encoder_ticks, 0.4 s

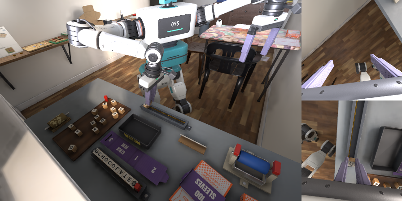R joints 112 53 -117 113 -77 86 24, 382 -270 73, -15 -10 -98, 52 -85 0, 23. L joints 118 42 -102 90 -69 98 -133, 481 230 228, 0 0 -100, 0 -100 0, 128. Torso joints 281. Camera 873 -435 526, -71 25 -66, 39 92 -8
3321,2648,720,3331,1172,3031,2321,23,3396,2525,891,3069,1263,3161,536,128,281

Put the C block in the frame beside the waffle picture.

3319,2647,722,3333,1171,3024,2330,15,3396,2525,891,3068,1263,3161,536,128,281
